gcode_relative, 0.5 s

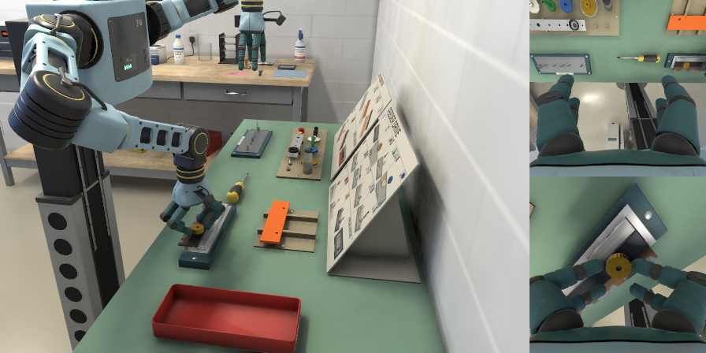R 329 -220 42, 0 0 -100, -70 -72 0, 31, tips 19 -23 109, 19 23 109, -19 23 109, -19 -23 109. L 381 199 355, 0 0 -100, 0 -100 0, 112, tips 19 66 131, 19 -66 131, -19 -66 131, -19 66 131. Base. Camera 638 -1050 577, -16 90 -41, 98 18 0

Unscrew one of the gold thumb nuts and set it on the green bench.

T1 G91 G1 X20.1 Y-0.1 Z-0.6 A-0.1 B-0.2 C-64.4 S30.4
T2 G91 G1 X0.3 Y0.4 Z-0.2
